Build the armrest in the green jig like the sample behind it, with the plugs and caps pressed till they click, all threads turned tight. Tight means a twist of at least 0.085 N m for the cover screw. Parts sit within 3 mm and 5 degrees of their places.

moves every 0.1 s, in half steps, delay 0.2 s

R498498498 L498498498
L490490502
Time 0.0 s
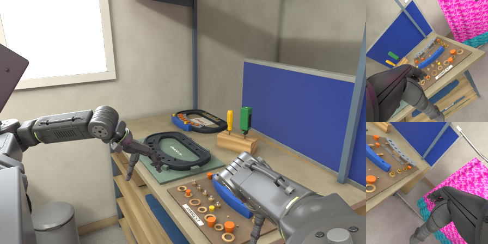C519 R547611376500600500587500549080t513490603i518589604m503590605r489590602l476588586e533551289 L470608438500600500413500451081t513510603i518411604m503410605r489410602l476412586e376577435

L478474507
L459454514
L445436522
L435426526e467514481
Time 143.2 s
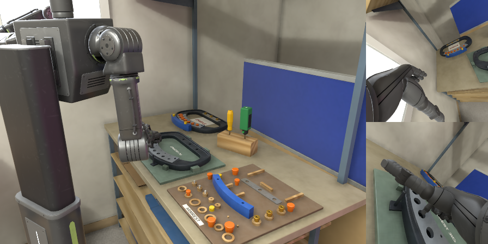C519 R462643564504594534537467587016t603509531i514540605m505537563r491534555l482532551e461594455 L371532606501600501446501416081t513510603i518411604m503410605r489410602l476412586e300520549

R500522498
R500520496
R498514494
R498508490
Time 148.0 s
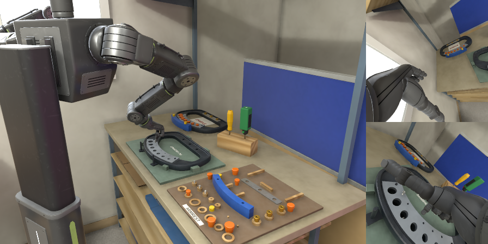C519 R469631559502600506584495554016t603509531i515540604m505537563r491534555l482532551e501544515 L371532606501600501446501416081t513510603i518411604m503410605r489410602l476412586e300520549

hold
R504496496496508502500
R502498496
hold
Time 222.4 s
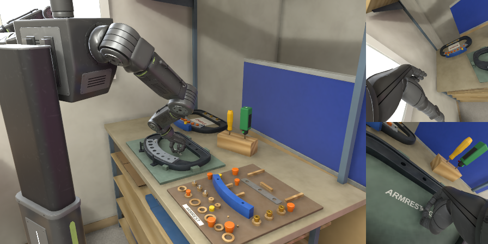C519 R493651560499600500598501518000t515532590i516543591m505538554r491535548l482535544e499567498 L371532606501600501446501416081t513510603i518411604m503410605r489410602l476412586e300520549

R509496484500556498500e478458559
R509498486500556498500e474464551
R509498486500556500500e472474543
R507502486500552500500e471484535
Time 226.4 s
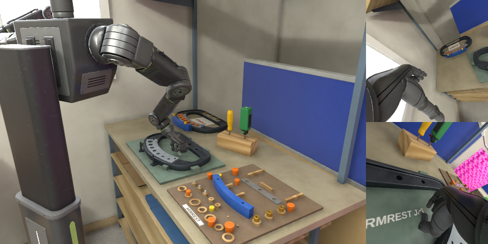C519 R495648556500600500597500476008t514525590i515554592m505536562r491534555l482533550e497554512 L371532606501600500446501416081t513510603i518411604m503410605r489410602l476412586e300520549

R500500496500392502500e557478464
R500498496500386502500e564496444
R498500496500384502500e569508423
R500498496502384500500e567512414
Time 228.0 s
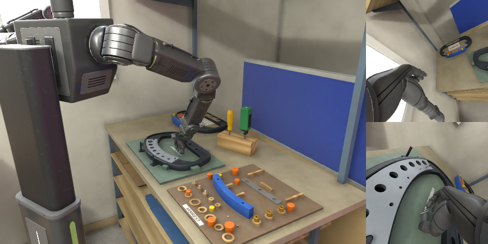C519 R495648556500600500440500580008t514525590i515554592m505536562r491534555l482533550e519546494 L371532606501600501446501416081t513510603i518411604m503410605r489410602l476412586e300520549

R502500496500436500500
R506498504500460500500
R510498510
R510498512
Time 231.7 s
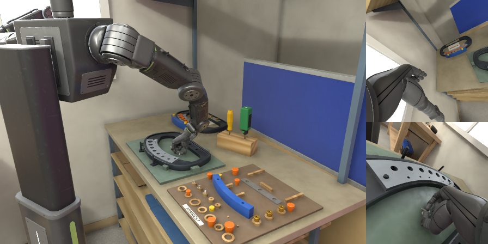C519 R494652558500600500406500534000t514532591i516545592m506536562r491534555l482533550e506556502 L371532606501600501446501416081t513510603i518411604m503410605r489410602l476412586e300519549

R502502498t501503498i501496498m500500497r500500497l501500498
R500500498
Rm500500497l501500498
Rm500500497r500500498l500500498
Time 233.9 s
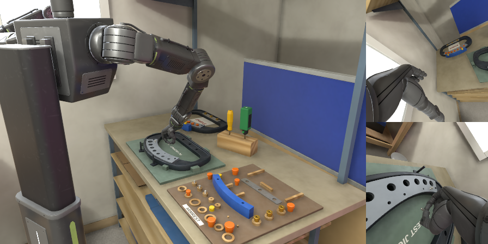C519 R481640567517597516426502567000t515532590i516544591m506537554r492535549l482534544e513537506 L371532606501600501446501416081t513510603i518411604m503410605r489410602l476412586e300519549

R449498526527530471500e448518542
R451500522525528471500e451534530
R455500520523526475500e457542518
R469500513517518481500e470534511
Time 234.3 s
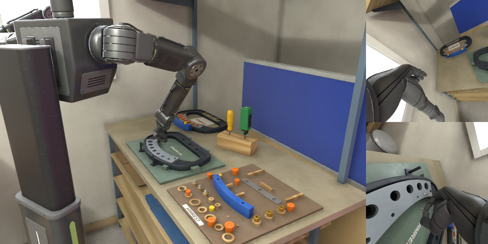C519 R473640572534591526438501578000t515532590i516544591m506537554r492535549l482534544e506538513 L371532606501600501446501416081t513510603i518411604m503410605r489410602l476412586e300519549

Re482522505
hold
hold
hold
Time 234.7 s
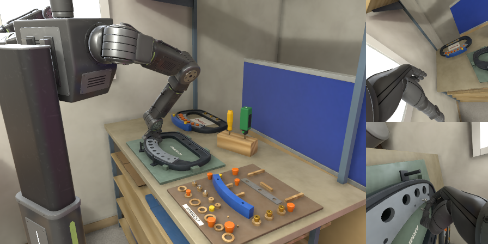C519 R470640573543585529444500583000t515532590i516544591m506537554r492535549l482534544e502542515 L371532606501600501446501416081t513510603i518411604m503410605r489410602l476412586e300519549

hold
R498498496508502488500e496516496
R496498496515502477500e492532490
R494500494521502467500e487548485
R492500492523500463500e483556481
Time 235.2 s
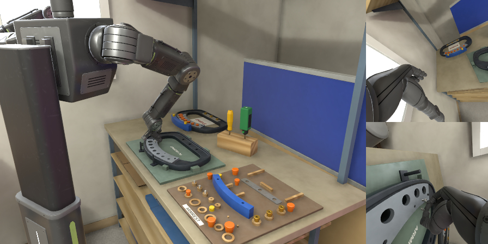C519 R469640574547583531445500583000t515532590i516544591m506537554r492535549l482534544e502544514 L371532606501600500446501416081t513510603i518411604m503410605r489410602l476412586e300520549

R492500492525502461500i500496498r500501499l500501499e479562479
R492502492525502461500e477564475
R494502494525502461500e473566475
R494504494525502461500e469566473
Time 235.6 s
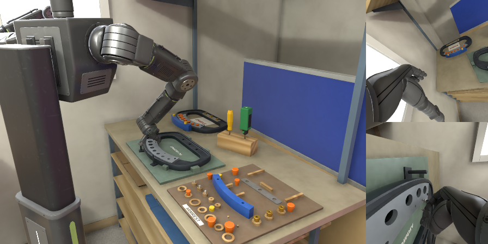C519 R469639573560569539445500584000t515532590i516544592m506537554r492535549l482534544e499553511 L371532606501600501446501416081t513510603i518411604m503410605r489410602l476412586e300519549

R494504494527502461500e463566471
R494504494525502463500e461562471
R494504492519500473500
R494506492e481536479
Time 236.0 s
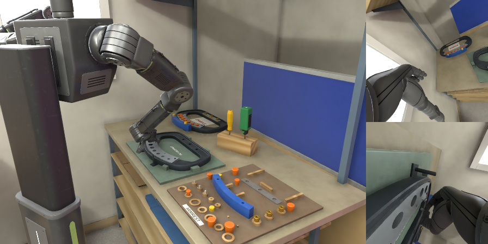C519 R468639573573550547446500584000t515532590i516544592m506537554r492536548l482535544e494563507 L371532606501600501446501416081t513510603i518411604m503410605r489410602l476412586e300519549

R496506494e491526482
R498506494e495522482
R498504496
hold
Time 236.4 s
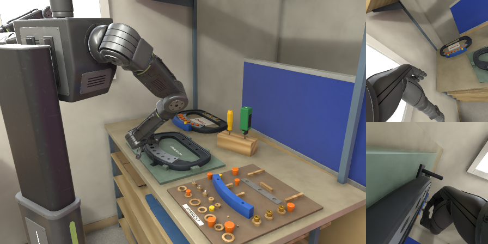C519 R468640572577540550446500584000t515532590i516544592m506537554r492536548l482535544e492568504 L371532606501600500446501416081t513510603i518411604m503410605r489410602l476412586e300519549

hold
hold
hold
R500502496
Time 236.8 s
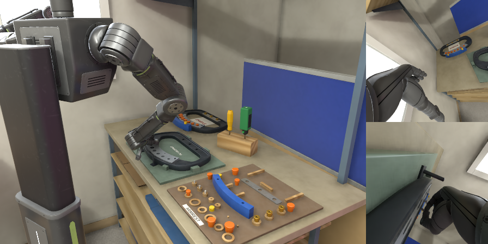C519 R467640572577539550446500584000t515532590i516544592m506537554r492536548l482535544e492568503 L371532606501600501446501416081t513510603i518411604m503410605r489410602l476412586e300519549

R498506496e496512492
R498506498e494516488
R500504500e497516484
R504502500e497514486
R504502500e499512486
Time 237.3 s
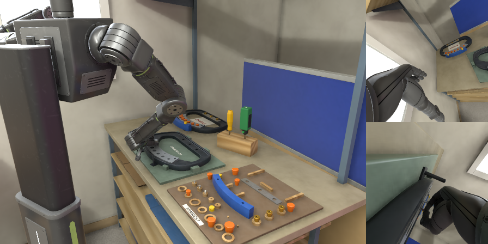C519 R467641572577540550446500584000t515532590i516544592m506537554r492536548l482535544e491570501 L371532606501600501446501416081t513510603i518411604m503410605r489410602l476412586e300519549

R502504498e499514486
Re497514486
R500504496
hold
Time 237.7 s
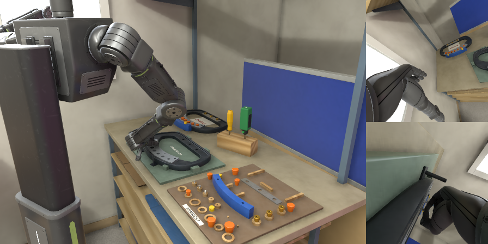C519 R467642572577540550446500584000t515532590i516544592m506537554r492536548l482535544e491572499 L371532606501600501446501416081t513510603i518411604m503410605r489410602l476412586e300519549

hold
hold
R498498496
R498500494e498508492
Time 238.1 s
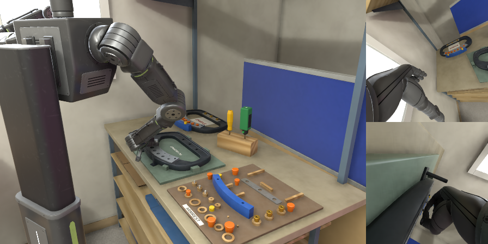C519 R467642572577540550446500584000t515532590i516544592m506537554r492536548l482535544e491573498 L371532606501600501446501416081t513510603i518411604m503410605r489410602l476412586e300519549

R496500492i501495497e499512486
R496502492500500498500e497516484
hold
hold
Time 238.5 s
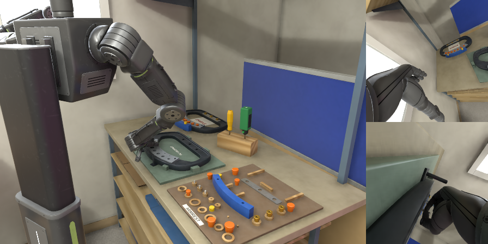C519 R467642572577539550446500584000t515532590i516543592m506537554r492536548l482535544e491574496 L371532606501600501446501416081t513510603i518411604m503410605r489410602l476412586e300519549

hold
hold
Rt500503499i501497498
Rt500501499i500499499
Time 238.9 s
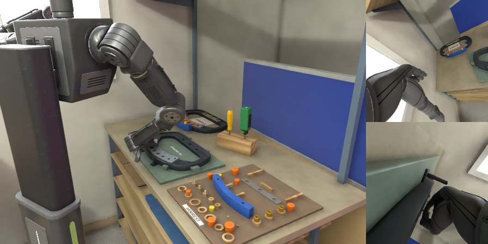C519 R467643572578539550446500584000t515532590i516543592m506537554r492536548l482535544e491575496 L371532606501600501446501416081t513510603i518411604m503410605r489410602l476412586e300520549

Rt500499500i500501500
Rt500498500
Rt500497500i500502500
Rt500496500i499506500m500500501r500500501l500500501
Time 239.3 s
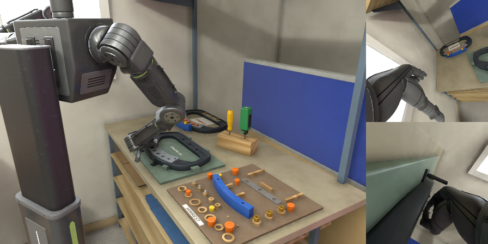C519 R467643572578539550446500584000t515531590i516544592m506537554r492536548l482535544e491575496 L371532606501600501446501416081t513510603i518411604m503410605r489410602l476412586e300520549

Rt500493500i499509500m500499504r500498503l500500502
Rt500496500i499508500m500500505l500498504
Rm500500505r500500502l500499503
Rm500500504r500500502
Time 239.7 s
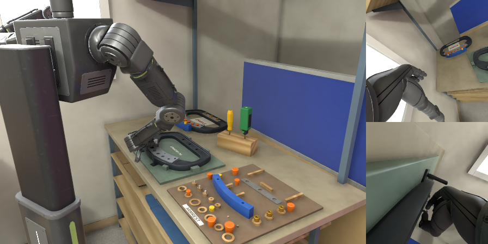C519 R467643572578539550446500584007t515525590i515553592m506537558r492534551l482534546e491575496 L371532606501600501446501416081t513510603i518411604m503410605r489410602l476412586e300520549

Rm500500503l500500501
Rr500500502l500500501
Rr500500502l500500501
Rl500500501
Rr500499502l501499502
hold
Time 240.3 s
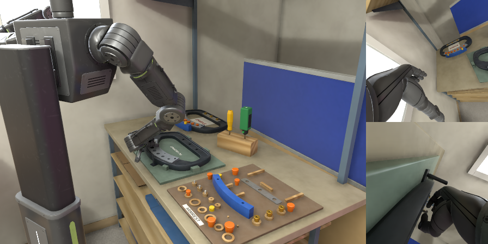C519 R467643572578539550446500584008t515525590i515554592m506537562r492534555l482533549e491575496 L371532606501600501446501416081t513510603i518411604m503410605r489410602l476412586e300520549

hold
R500486496
R500476496e512498488
R502468496498502506500e521496485
R502468496496504512500e523496481
R504470498491506522500
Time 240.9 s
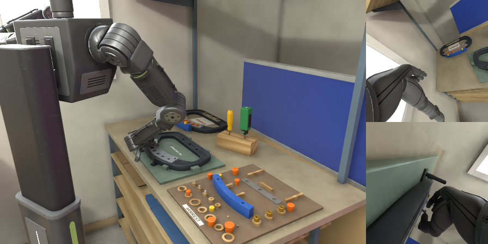C519 R466641571578539550446501584008t515525590i515554592m506537562r492533555l482533550e492574495 L371532606501600501446501416081t513510603i518411604m503410605r489410602l476412586e300519549

R504474500487508534500
R504478500482508541500
R504480500480510545500
R504482500478510547500
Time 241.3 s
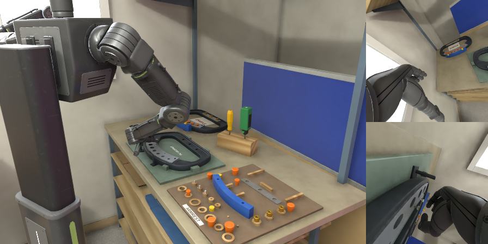C519 R467637571574551545449499586008t515525590i515554592m506537562r492533555l482533550e497572492 L371532606501600501446501416081t513510603i518411604m503410605r489410602l476412586e300519549

R506482500478510549500
R504482500478510549500
R506482500478510549500e536470499
R506482500480510549500e534468501
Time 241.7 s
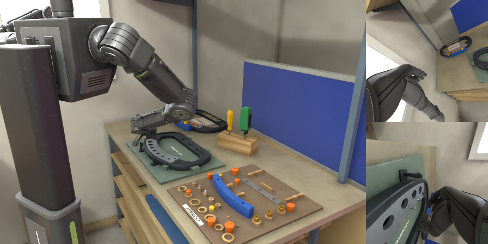C519 R467635571560572534454497589008t515525590i515554592m506537562r492533555l482533550e503569491 L371532606501600501446501416081t513510603i518411604m503410605r489410602l476412586e300519549

R506484498478510549500
R506484500478510547500
R506486500478510547500
R506486500478510549500
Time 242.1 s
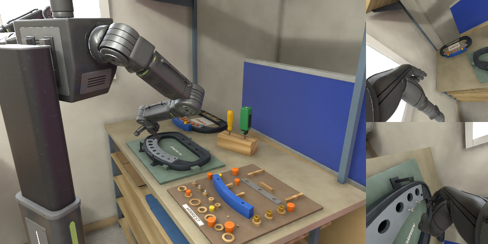C519 R467633571541589522460496592008t515525590i515554592m506537562r492533555l482533550e508564491 L371532606501600501446501416081t513510603i518411604m503410605r489410602l476412586e300519549

R508486500478512549500
R508486500478512549500
R508486498480510545500
R506490498485508533500
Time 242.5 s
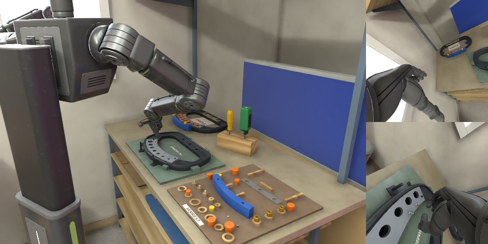C519 R467632571518598509466498594008t515525590i515554592m506537562r492533555l482533550e512559491 L371532606501600501446501416081t513510603i518411604m503410605r489410602l476412586e300519549

R504494498491504520500
hold
hold
hold
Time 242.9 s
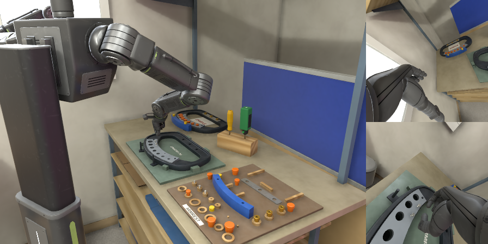C519 R467631571500600500470500595008t515525590i515554592m506537562r492533555l482533550e514556492 L371532606501600501446501416081t513510603i518411604m503410605r489410602l476412586e300519549

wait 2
Rt500497504i499504505m499500504
R500498498t500488511i500515512m499504519
Rt499476514i500527513m498519536
Rt501470509i505529507m500546538
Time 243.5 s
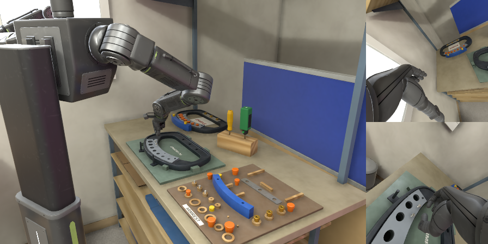C519 R467631571500600500470500595013t515522594i514559597m505537567r492533555l482533550e514556492 L371532606501600501446501416081t513510603i518411604m503410605r489410602l476412586e300519549

Rt499476503i505520501m500545525
Rt498487500i505510499m502536509
Rt498494499m501517500
hold
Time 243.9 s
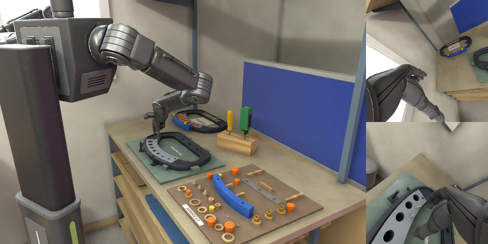C519 R467631571500600500470500595077t515493604i518587605m504579605r492533555l482533550e514556492 L371532606501600501446501416081t513510603i518411604m503410605r489410602l476412586e300519549

R502498494t500505501i500497501m501497500
R513496474500494500500t500511501i500493501m500489500
R526494451500486500500t500515501i500488501m500487501e533474471
R541492421500476500500t499512500m500488500e552456452
